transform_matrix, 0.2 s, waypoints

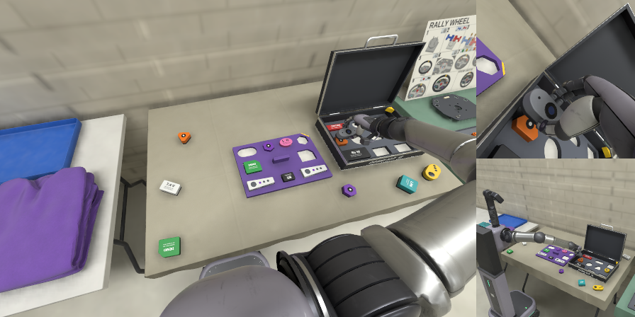R 470 -556 117, 20 0 -98, 98 -5 20, 31, tips 13 18 104, 20 61 105, 5 61 105, -8 35 47. Base. Head -14 57. Camera 118 -21 662, 52 -13 -84, -25 -97 0
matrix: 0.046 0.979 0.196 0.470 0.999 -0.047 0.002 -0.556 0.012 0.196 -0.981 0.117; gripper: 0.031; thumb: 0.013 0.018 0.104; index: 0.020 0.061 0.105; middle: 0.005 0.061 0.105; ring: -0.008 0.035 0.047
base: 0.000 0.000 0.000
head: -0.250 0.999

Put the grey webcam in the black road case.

matrix: 0.050 0.980 0.192 0.470 0.999 -0.051 -0.001 -0.556 0.009 0.192 -0.981 0.118; gripper: 0.016; thumb: 0.014 0.035 0.100; index: 0.019 0.052 0.104; middle: 0.005 0.053 0.103
base: 0.000 -0.051 0.000
